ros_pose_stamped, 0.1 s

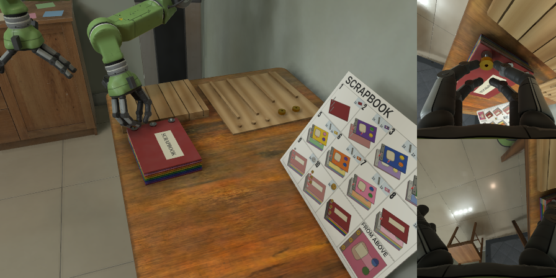R 548 -300 197, 0 0 -100, -7 100 0, 126, tips 18 -100 127, 18 103 129, -18 101 129, -18 -103 128. L 586 -15 80, 20 28 -94, -81 58 0, 21, tips 18 18 146, 18 -19 146, -18 -13 144, -18 13 145. Base. Camera 1448 226 654, -81 -3 -59, -4 100 0
right_pose: {position: {x: 0.5485, y: -0.3001, z: 0.1972}, orientation: {x: -0.037, y: 0.999, z: -0.001, w: 0.001}}
right_gripper: {position: 0.1261}
right_thumb: {thumb_x: 0.0185, thumb_y: -0.0998, thumb_z: 0.1275}
right_index: {index_x: 0.0184, index_y: 0.1028, index_z: 0.1288}
right_middle: {middle_x: -0.0184, middle_y: 0.1012, middle_z: 0.1293}
right_ring: {ring_x: -0.0184, ring_y: -0.1025, ring_z: 0.1284}
left_pose: {position: {x: 0.5861, y: -0.0150, z: 0.0798}, orientation: {x: -0.450, y: 0.876, z: 0.080, w: 0.156}}
left_gripper: {position: 0.0209}
left_thumb: {thumb_x: 0.0184, thumb_y: 0.0181, thumb_z: 0.1465}
left_index: {index_x: 0.0184, index_y: -0.0188, index_z: 0.1462}
left_middle: {middle_x: -0.0184, middle_y: -0.0131, middle_z: 0.1444}
left_ring: {ring_x: -0.0184, ring_y: 0.0130, ring_z: 0.1445}
base: {forward: 0.0000, left: 0.0000, turn_left: 0.000}

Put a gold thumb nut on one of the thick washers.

right_pose: {position: {x: 0.5487, y: -0.2999, z: 0.1975}, orientation: {x: -0.037, y: 0.999, z: -0.001, w: 0.001}}
right_thumb: {thumb_x: 0.0185, thumb_y: -0.1006, thumb_z: 0.1267}
right_middle: {middle_x: -0.0184, middle_y: 0.1019, middle_z: 0.1288}
left_pose: {position: {x: 0.5839, y: -0.0191, z: 0.0777}, orientation: {x: -0.450, y: 0.876, z: 0.079, w: 0.156}}
left_gripper: {position: 0.0056}
left_thumb: {thumb_x: 0.0183, thumb_y: 0.0136, thumb_z: 0.1451}
left_index: {index_x: 0.0184, index_y: -0.0130, index_z: 0.1442}
left_middle: {middle_x: -0.0184, middle_y: -0.0134, middle_z: 0.1445}
left_ring: {ring_x: -0.0184, ring_y: 0.0133, ring_z: 0.1446}
base: {forward: -0.0001, left: 0.0000, turn_left: 0.000}
